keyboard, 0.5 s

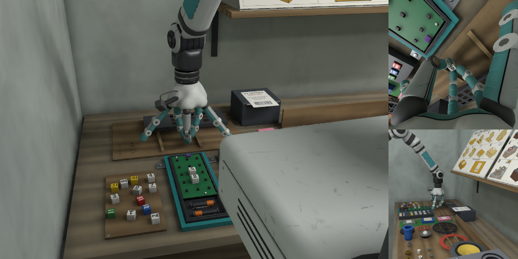R -17 433 807, 0 100 0, 1 0 100, 14, tips 0 -15 147, 109 -35 133, 8 12 147, -9 13 147, -109 -36 132. Base. Camera 1289, 0 46 89, 100 0 0

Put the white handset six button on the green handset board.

> d21 r26 s86 q8 x14 index -2 0 1
